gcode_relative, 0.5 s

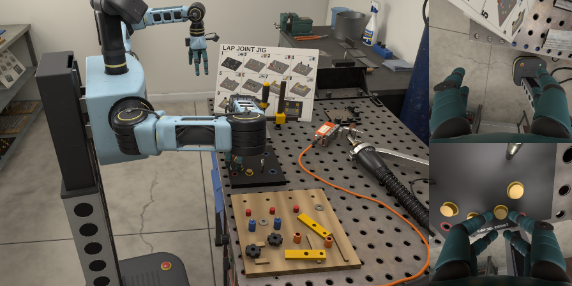R 388 -64 34, -7 3 -100, -43 -90 0, 23, tips 19 -19 131, 19 20 131, -19 12 129, -19 -12 129. L 387 418 207, 0 0 -100, 0 -100 0, 112, tips 19 66 131, 19 -66 131, -19 -66 131, -19 66 131. Base. Camera 47 -1071 777, 22 82 -53, 96 -27 -1

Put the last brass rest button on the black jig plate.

T1 G91 G1 X0.2 Y-5.2 Z13.3 A-0.1 B-0.2 C0.7 S35.8
T1 M100 (thumb) 0.0 -5.0 -0.1
T1 M100 (index) 0.0 -0.2 -0.1
T1 M100 (middle) 0.0 4.3 1.5
T1 M100 (ring) 0.0 -4.4 1.5
